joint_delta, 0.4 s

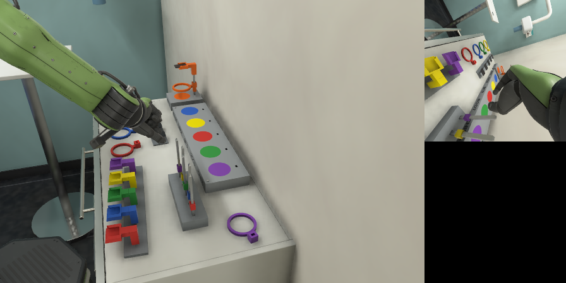R joints -45 73 64 48 11, 312 -581 149, 56 -20 -81, 48 87 12, 11, tips 15 28 124, 15 65 125, 6 44 74, -10 40 66. Torso joints 931. Base. Camera -174 -1147 602, 65 53 -54, 63 -77 0

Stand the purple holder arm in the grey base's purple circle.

R565445433519375501t500500500i499500500m500500500r500500500 B500500500
